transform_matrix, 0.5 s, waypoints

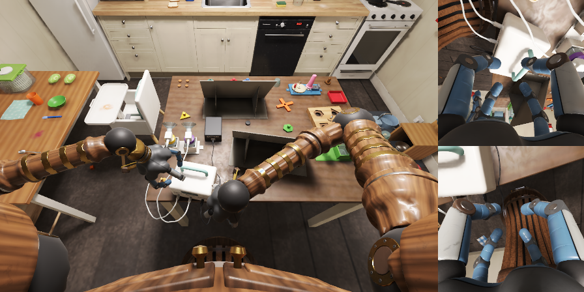R 305 -17 184, 16 6 -98, -87 -46 -18, 60, tips 0 -40 179, 39 0 179, 0 40 179, -39 0 179. L 431 188 225, 9 -33 -94, 55 80 -23, 61, tips 0 40 179, 39 0 179, 0 -40 179, -40 0 179. Base. Head 0 57. Camera 105 2 937, 54 0 -84, 0 -100 0
right matrix: 0.464 -0.870 0.165 0.305 -0.886 -0.460 0.065 -0.017 0.019 -0.176 -0.984 0.184; gripper: 0.060; thumb: 0.000 -0.040 0.179; index: 0.039 0.000 0.179; middle: 0.000 0.040 0.179; ring: -0.039 0.000 0.179
left matrix: -0.829 0.553 0.089 0.431 0.499 0.801 -0.329 0.188 -0.253 -0.228 -0.940 0.225; gripper: 0.061; thumb: 0.000 0.040 0.179; index: 0.039 0.000 0.179; middle: 0.000 -0.040 0.179; ring: -0.040 0.000 0.179
base: 0.000 0.000 0.000
head: 0.001 0.999

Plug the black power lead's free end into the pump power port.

right matrix: 0.331 -0.937 0.111 0.343 -0.944 -0.329 0.039 -0.061 0.000 -0.118 -0.993 0.232; thumb: 0.000 -0.040 0.178; index: 0.040 0.000 0.179; ring: -0.040 0.000 0.179
left matrix: -0.625 0.779 0.052 0.454 0.756 0.620 -0.210 0.243 -0.196 -0.092 -0.976 0.257
head: -0.002 0.999
